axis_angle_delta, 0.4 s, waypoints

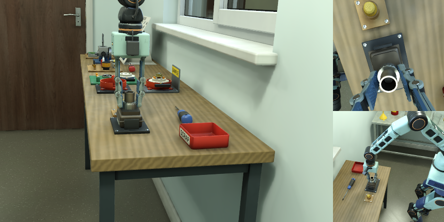R 493 248 880, 0 0 -100, 97 25 0, 39. Base. Camera 587 -805 1139, 1 96 -26, 100 0 4

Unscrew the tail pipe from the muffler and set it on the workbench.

position: 0.1 -0.1 0.0; rotation: -0.01 -0.01 1.00 51.5; gripper: 2.7
base: 0.0 0.0 0.0
